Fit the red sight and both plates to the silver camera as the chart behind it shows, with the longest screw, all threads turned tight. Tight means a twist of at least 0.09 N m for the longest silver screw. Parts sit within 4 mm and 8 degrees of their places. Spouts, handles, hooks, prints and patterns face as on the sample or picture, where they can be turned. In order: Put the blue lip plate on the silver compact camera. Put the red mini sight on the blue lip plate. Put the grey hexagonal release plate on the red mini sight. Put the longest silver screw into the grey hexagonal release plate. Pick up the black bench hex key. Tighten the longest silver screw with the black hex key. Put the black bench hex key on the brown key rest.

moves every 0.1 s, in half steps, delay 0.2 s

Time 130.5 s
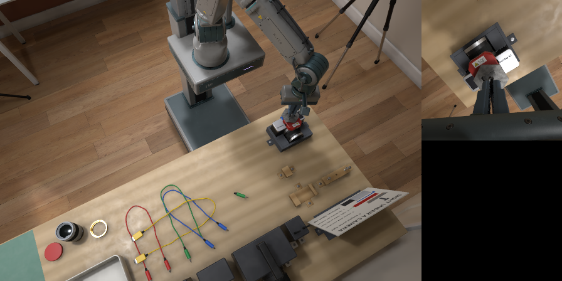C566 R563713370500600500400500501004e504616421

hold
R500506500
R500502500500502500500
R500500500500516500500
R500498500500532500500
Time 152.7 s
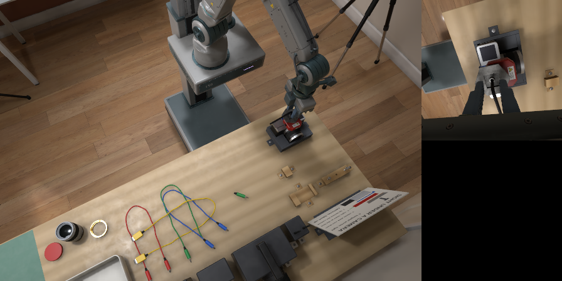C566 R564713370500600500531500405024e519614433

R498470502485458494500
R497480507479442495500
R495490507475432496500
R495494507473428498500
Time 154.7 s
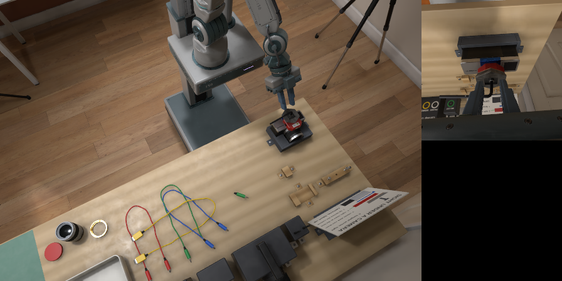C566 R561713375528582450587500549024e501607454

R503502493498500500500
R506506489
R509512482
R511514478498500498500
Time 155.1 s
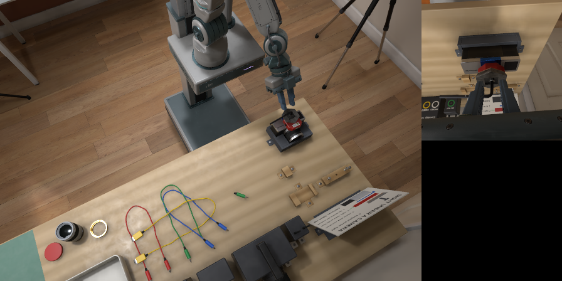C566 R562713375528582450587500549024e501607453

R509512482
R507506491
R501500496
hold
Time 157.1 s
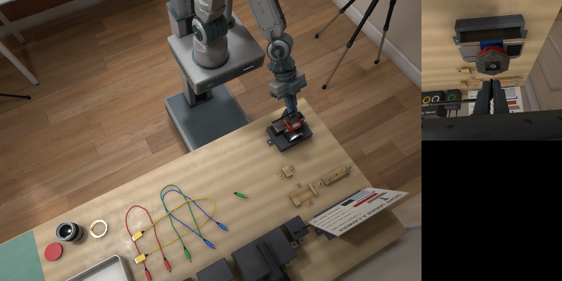C566 R564710366529580448589497546004e503608450

R502494435515558455500
R502502435517560453500
R500506435519560453500
R502508437519560453500
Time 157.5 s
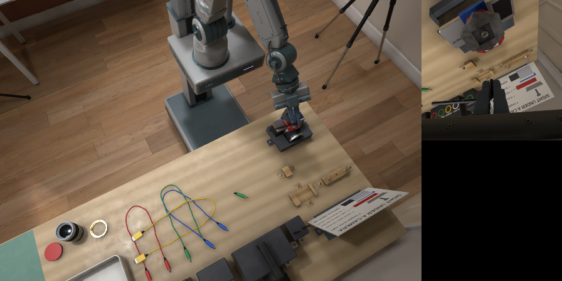C566 R564707353531578445595469511004e506609444

R500510437519560451500
R500512437518558449500
R500514437518558449500
R501516439520556448500
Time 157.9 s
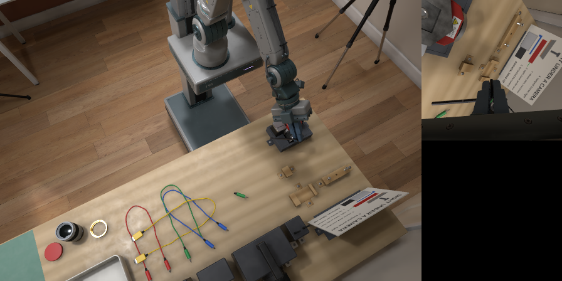C566 R565709340533574441574441467004e510611435

R503518441520554448500
R499520439520554448500
R501522441522554446500
R501524443522554446500
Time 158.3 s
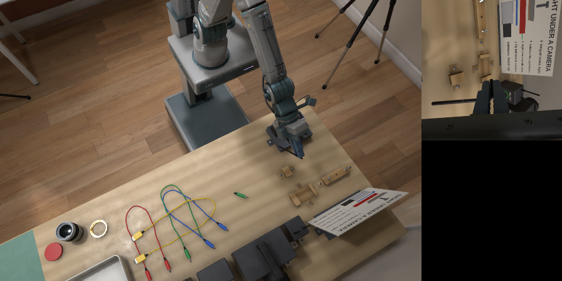C566 R565712327536570438529428436004e510615424

R499526443522552444500
R502528445522550444500e476536437
R500532447522550444500
R503534451524550444500
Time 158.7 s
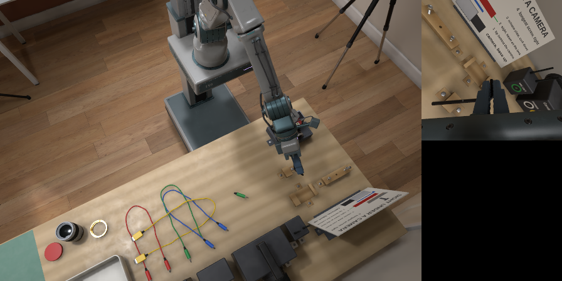C566 R565718316538565434474439425004e507621411

R501538453523548442500
R499542456523546442500
R498550460522542446500
R501558467518534457500
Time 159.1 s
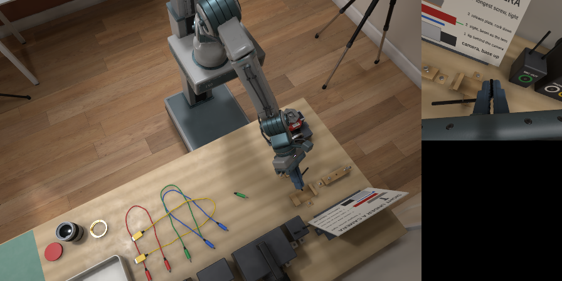C566 R565725305540560431430471435004e501630398

R500558476512522472500
R500548486504510485500
R499534496
R500520500500500500500
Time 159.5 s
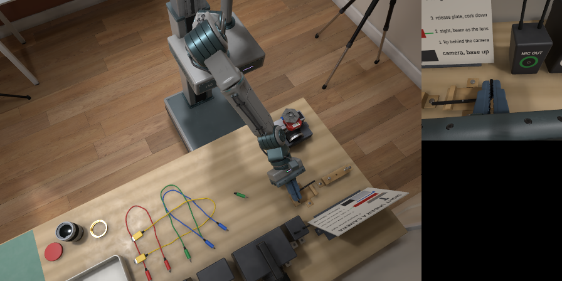C566 R565737299541557429413499450004e493644385

R502508502
hold
hold
hold
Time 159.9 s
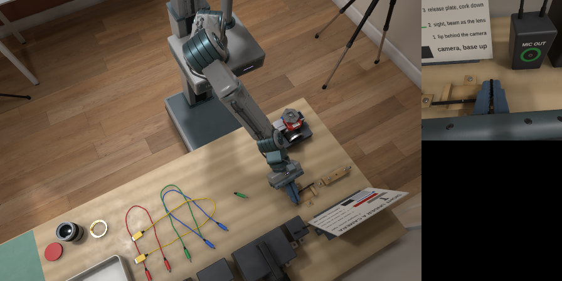C566 R566741299541557429413500450004e491649382

R500500500500500500518
hold
hold
hold
R500496500
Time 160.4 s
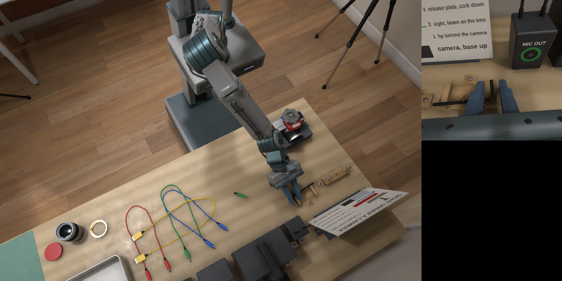C566 R566741299541557429413500450022e491649382

R498490502
R497472507
R494448511
R489422518
R484404527
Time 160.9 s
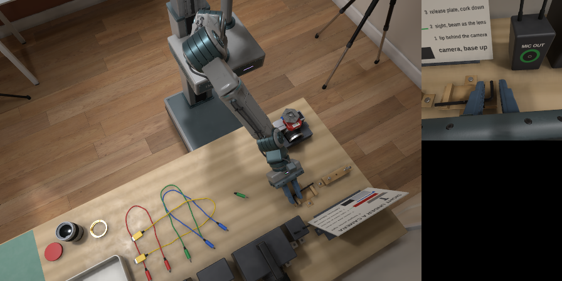C566 R565738299541557429413500450022e491647383

R481400533
R481408535
R483432531
R489458520
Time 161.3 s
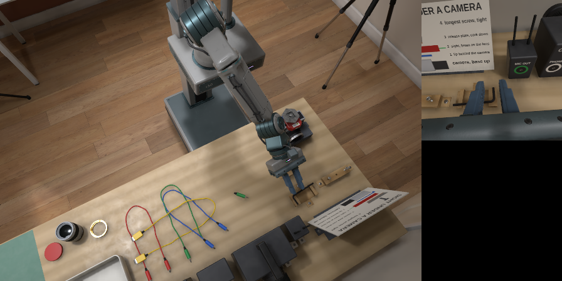C566 R562720304541557429413500450022e491632396

R493478509
hold
hold
hold
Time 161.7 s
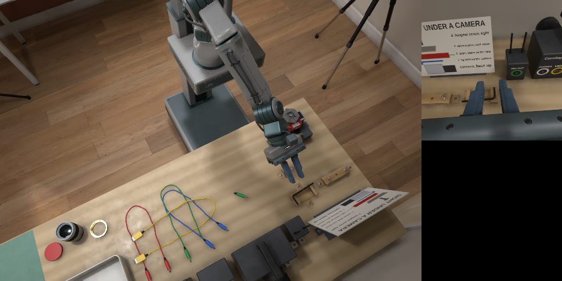C566 R560710309541557429413500450022e491625405

hold
hold
hold
hold
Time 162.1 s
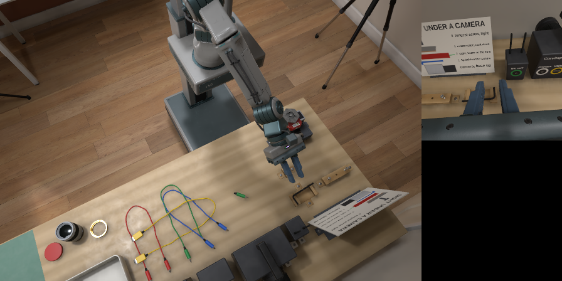C566 R560710309541557429413500450022e491625405

hold
hold
hold
hold
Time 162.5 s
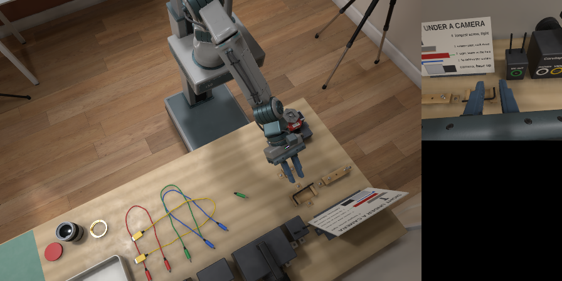C566 R560710309541557429413500450022e491625405

done
